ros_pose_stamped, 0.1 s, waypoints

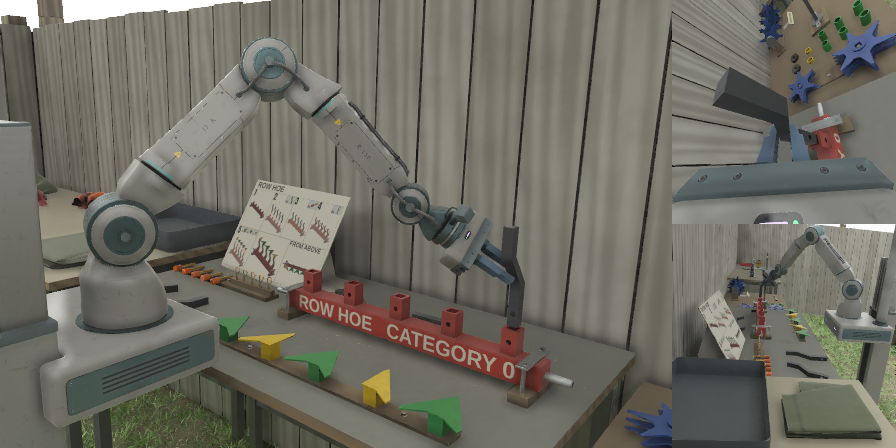R 550 -496 232, 45 -71 -54, -77 0 -64, 15. Base. Camera -464 -931 552, 75 63 -22, 65 -76 2
pose: {position: {x: 0.5495, y: -0.4964, z: 0.2319}, orientation: {x: 0.520, y: -0.708, z: 0.477, w: 0.033}}
gripper: {position: 0.0151}
base: {forward: 0.0000, left: 0.0000, turn_left: 0.000}

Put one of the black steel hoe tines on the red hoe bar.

pose: {position: {x: 0.5491, y: -0.4951, z: 0.2291}, orientation: {x: 0.522, y: -0.707, z: 0.476, w: 0.037}}
gripper: {position: 0.0000}
